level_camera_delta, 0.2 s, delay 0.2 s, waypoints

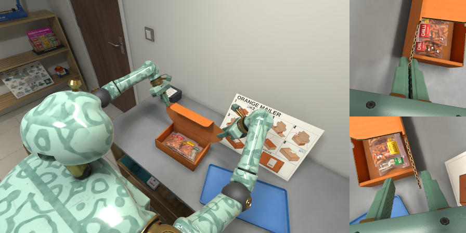R 242 627 519, -44 82 37, 65 1 76, 40. L -23 637 733, 45 82 -35, -61 0 -79, 2. Base. Camera 1657, 2 71 70, 100 -2 0

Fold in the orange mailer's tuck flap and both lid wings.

R496508502500501500500 L499499500499500500499 B500500500
